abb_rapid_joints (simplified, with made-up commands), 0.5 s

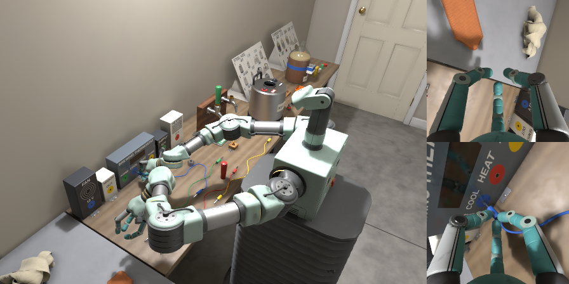R joints 84 -14 -110 53 -151 70 66, 688 137 57, 70 2 -71, -71 -2 -70, 9, tips 0 -20 146, 9 3 144, -7 1 143. L joints 107 63 -118 120 -164 114 80, 483 465 141, 31 56 -77, 39 66 64, 23, tips 0 20 146, 17 -10 147, -17 -10 147. Torso joints 284. Base. Camera -147 964 1105, 40 -70 -59, -85 -53 5
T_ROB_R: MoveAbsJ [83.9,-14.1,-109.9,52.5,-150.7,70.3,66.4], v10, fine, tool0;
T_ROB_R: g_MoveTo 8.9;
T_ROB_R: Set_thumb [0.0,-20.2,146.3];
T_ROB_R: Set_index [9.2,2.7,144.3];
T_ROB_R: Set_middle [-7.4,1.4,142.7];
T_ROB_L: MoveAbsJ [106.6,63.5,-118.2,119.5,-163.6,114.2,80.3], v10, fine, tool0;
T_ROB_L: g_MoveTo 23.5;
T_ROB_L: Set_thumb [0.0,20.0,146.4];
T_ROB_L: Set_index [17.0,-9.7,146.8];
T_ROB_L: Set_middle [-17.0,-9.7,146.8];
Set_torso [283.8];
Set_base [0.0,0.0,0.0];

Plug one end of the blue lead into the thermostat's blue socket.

T_ROB_R: MoveAbsJ [83.4,-14.8,-109.4,49.8,-149.9,69.1,65.0], v30, fine, tool0;
T_ROB_R: g_MoveTo 0.0;
T_ROB_R: Set_thumb [0.0,-20.1,146.3];
T_ROB_R: Set_index [-2.7,1.7,138.6];
T_ROB_R: Set_middle [5.5,-0.3,135.6];
T_ROB_L: g_MoveTo 23.7;
T_ROB_L: Set_thumb [0.0,19.8,146.3];
T_ROB_L: Set_index [17.1,-9.9,147.0];
T_ROB_L: Set_middle [-17.1,-9.9,147.0];
Set_base [-0.1,0.0,0.0];
